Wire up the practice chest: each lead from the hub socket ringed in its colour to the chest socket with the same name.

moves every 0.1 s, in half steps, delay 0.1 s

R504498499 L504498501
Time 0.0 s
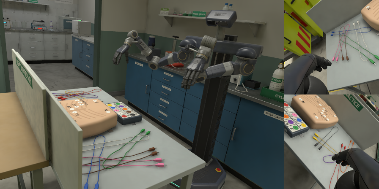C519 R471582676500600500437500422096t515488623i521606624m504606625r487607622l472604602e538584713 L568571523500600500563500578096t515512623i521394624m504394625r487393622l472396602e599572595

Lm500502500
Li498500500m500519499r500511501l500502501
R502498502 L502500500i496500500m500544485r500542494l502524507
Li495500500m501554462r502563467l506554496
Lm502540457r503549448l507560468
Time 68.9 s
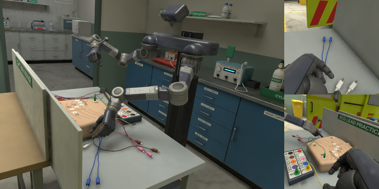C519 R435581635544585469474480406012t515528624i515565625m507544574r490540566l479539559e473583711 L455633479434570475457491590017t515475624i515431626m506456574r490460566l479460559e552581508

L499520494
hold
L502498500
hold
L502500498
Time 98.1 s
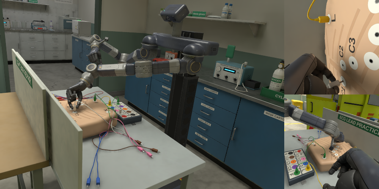C519 R435581636544585469474479406012t515528624i515565625m507544574r490540566l479539559e473583711 L422617525523567429597489521002t516465624i516442625m506455563r490457556l478458551e510562545

L508514499496500513500t502486496i502515495
L508516500499500514500t501483494i503517493e507502484
L510518498499500514500t502480493i504520492
L510518500498500513500t503478491i504523490
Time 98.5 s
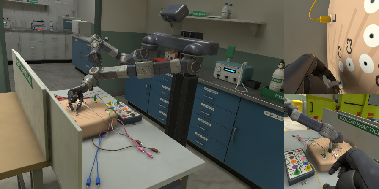C519 R435581636544585469474479406012t515528624i515565625m507544574r490540566l479539559e473583711 L422619525515567427598501521000t515464624i517442625m506455563r490457556l478458551e511562541

L510522500498500511500t504476490i504525488
L510526500498500511500t505476490i502527487
L510526498500500508500t507476490
L512526498501500508500t509476490i505526488
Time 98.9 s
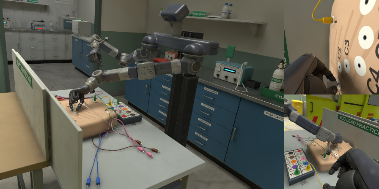C519 R435581636544585469474479406012t515528624i515565625m507544574r490540566l479539559e473583711 L422620525509566425597510520000t511463623i516442625m506455563r490457556l478458551e513563539

L509526496t507476489i505527487
hold
hold
hold
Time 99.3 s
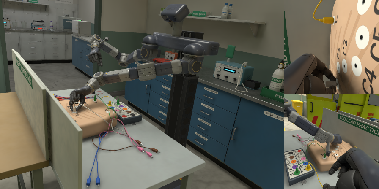C519 R435581636544585469474479406012t515528624i515565625m507544574r490540566l479539559e473583711 L422622525507566425597513520000t509462622i516441625m506455563r490457556l478458551e513564538

hold
L506508499502498498500t506483493i503521491
L504500499t502494499i501508498
L504498499t500501500i500499500
L506496499t500502500i501498500
